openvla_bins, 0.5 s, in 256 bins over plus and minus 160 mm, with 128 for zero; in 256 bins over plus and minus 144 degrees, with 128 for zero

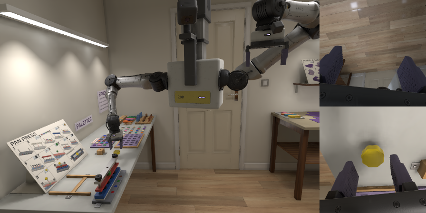R -288 265 1171, 5 98 19, -100 5 -2, 56. L 364 -152 613, 5 98 19, -90 -4 44, 94. Base. Camera 1333, -5 -98 -19

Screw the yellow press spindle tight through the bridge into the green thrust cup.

129 154 134 128 128 128 151 128 128 128 128 128 128 255 128 128 128
